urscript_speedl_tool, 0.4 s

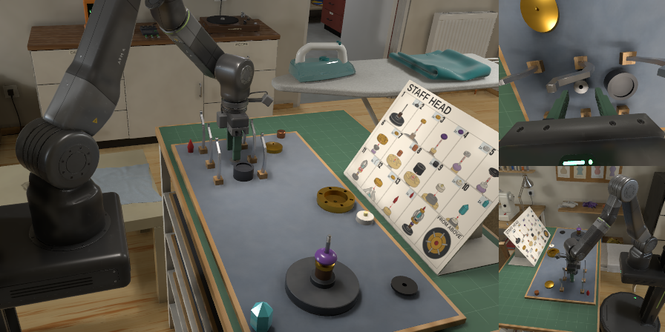R -16 624 1166, 0 100 0, 30 0 -95, 48. Base. Camera 1539, 2 50 87, 100 -4 0

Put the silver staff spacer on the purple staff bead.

speedl(in_tool([0.002, -0.001, 0.060, 0.00, 0.00, 0.00]), a=5)
rq_move(145)
set_base([0.000, 0.000, 0.000])
